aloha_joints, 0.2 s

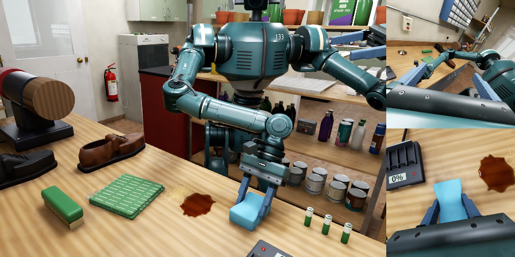R joints 68 19 -86 79 -139 92 107, 566 -142 930, 36 -37 -86, -71 -70 1, 52. L joints 57 31 -19 93 -57 89 -29, 442 100 1298, -21 -96 -20, -96 17 22, 110. Torso joints 486. Camera 1073 -333 1344, -92 8 -37, 9 100 1
[0.998, 0.537, -0.337, 1.623, -0.989, 1.548, -0.509, 1.00, 1.190, 0.336, -1.496, 1.378, -2.430, 1.613, 1.859, 0.47, 0.486]

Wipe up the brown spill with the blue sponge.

[0.999, 0.536, -0.338, 1.621, -0.989, 1.549, -0.510, 1.00, 1.188, 0.338, -1.496, 1.375, -2.430, 1.609, 1.857, 0.46, 0.485]
